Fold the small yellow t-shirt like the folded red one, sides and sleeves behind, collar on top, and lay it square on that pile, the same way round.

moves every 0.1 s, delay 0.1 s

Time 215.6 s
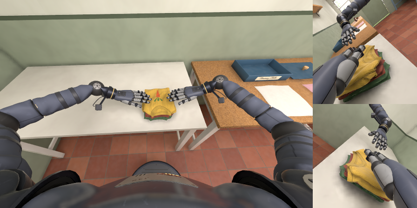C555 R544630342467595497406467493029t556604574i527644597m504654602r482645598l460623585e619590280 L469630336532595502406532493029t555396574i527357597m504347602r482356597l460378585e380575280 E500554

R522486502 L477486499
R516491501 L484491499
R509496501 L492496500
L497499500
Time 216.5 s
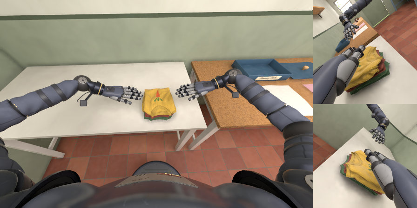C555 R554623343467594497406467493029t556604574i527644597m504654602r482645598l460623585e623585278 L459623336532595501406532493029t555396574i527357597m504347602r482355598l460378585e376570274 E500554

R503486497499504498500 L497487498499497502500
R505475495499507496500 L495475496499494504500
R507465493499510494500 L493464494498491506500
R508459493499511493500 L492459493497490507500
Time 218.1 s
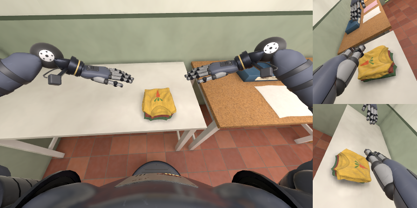C555 R562591338486599500404487525029t556604574i527644597m504654602r482645598l460623585e633567271 L452591331514599500407513465029t555396574i527357597m504347602r482355598l460378585e370554266 E500554

Lt515562538i496528523m500523517r503514513l504506507
Lt481585545i496528520m500537519r504523518l508512512
Lt441586531i497519512m500530513r504526516l509514513
Lt445559512i498513506m500519506r503522511l507509508
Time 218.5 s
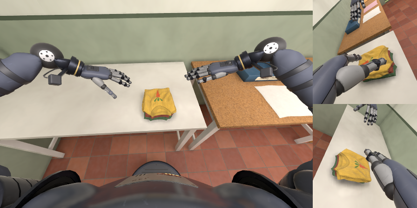C555 R562591338486599500404487525029t556604574i527644597m504654602r482645598l460623585e633567271 L452591331514599500407513465062t572453611i523381618m504371620r485369610l464383592e370554266 E500554

Lt470529499m500510501r502515506
Lt490511497m500506500l502504503
Lt495504499
Rt510493504i499495505m500498502 Lr500501500
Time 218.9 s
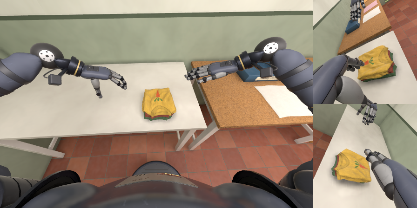C555 R562591338486599500404487525029t556604574i527644597m504654602r482645598l460623585e633567271 L452591331514599500407513465096t520510624i521394624m504393625r488392622l471393600e370554266 E500554

Rt522468520i497485515m500487511r501495506l501500500
Rt515438538i496476520m500471518r502489510l504495506
Rt482415545i495469521m500465519r504473519l507490511
Rt441414531m500474511r504470518l509488511
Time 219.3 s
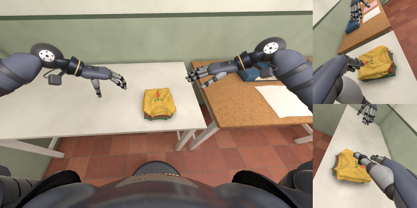C555 R562591338486599500404487525044t576576593i524630611m504639614r483640603l461621587e633567271 L452591331514599500407513465096t515512623i521394624m504393625r488393622l472395602e370554266 E500554

Rt444441512m500484505r503481510l508488510
Rt465472500i500495502m500490502r502487505
Rt488489497m500493501l502496503
hold
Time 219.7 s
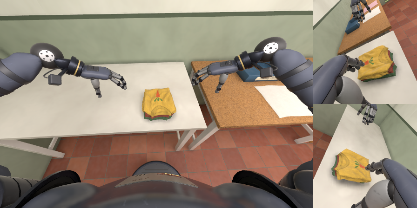C555 R562591338486599500404487525096t519492624i521606624m504611625r487611620l471606601e633567271 L452591331514599500407513465096t515512623i521394624m504393625r488393622l472395602e370554266 E500554

Rl501499501
hold
hold
hold
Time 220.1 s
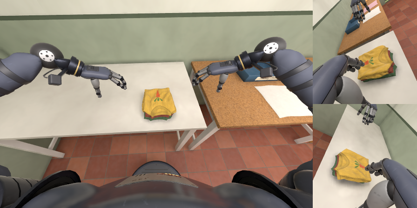C555 R562591338486599500404487525096t515488623i521605625m504607626r488607621l472604602e633567271 L452591331514599500407513465096t515512623i521394624m504393625r488393622l472395602e370554266 E500554

hold
hold
hold
hold
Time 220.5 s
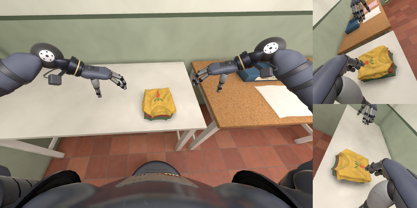C555 R562591338486599500404487525096t515488623i521605625m504607626r488607621l472604602e633567271 L452591331514599500407513465096t515512623i521394624m504393625r488393622l472395602e370554266 E500554

done
